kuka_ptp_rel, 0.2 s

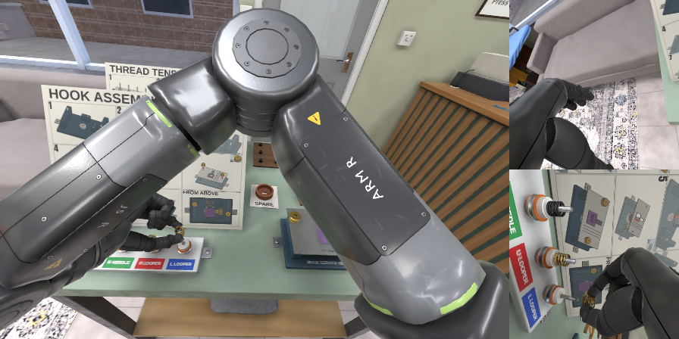R joints 131 -8 -108 105 -87 115 -88, 385 -28 85, -10 -73 -68, 99 -14 0, 4, tips 16 33 124, 16 60 125, 6 44 68, -10 41 61, -21 40 55. L joints 132 68 -67 100 92 -109 32, 418 370 312, 0 0 -100, -100 0 0, 96, tips 15 12 123, 21 -106 124, 4 -106 125, -13 -107 122, -28 -104 102. Torso joints 184. Base. Head -29 32. Camera 152 -40 416, 65 -41 -64, -48 -87 8

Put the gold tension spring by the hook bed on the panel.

R: PTP_REL {A1 -0.60, A2 1.72, A3 1.17, A4 2.70, A5 -1.65, A6 -0.34, A7 4.20}
R: GRIP(0.0)
L: PTP_REL {A1 -0.04, A2 -0.02, A3 -0.03, A4 0.07, A5 -0.01, A6 0.03, A7 0.07}
